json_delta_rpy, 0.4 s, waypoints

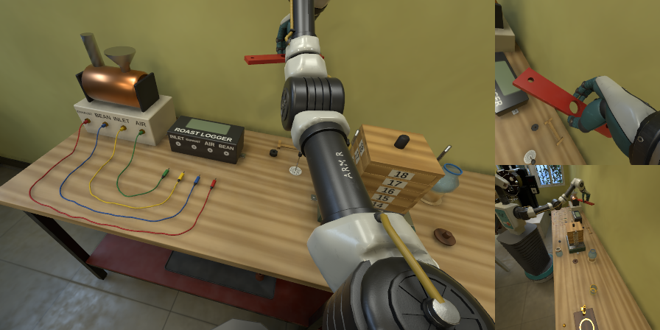R 551 -643 375, 0 0 -100, 91 -42 0, 37, tips 14 21 124, 24 73 125, 6 73 126, -10 43 56, -22 42 51. Base. Head -42 40. Camera 100 -63 601, 51 -51 -69, -67 -74 6

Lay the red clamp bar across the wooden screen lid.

{"arm": {"position": {"x": 0.5, "y": -0.8, "z": 1.3}, "rotation": {"roll": 0.0, "pitch": -0.1, "yaw": 0.0}, "grip": 0.24, "thumb": {"thumb_x": 0.6, "thumb_y": 15.9, "thumb_z": -3.7}, "index": {"index_x": -1.2, "index_y": -7.4, "index_z": -0.8}, "middle": {"middle_x": -0.2, "middle_y": -8.4, "middle_z": -2.3}, "ring": {"ring_x": -0.1, "ring_y": 0.2, "ring_z": -0.1}, "little": {"little_x": 0.4, "little_y": 0.0, "little_z": -0.1}}, "base": {"forward": -4.2, "left": 29.5, "turn_left": -5.4}}
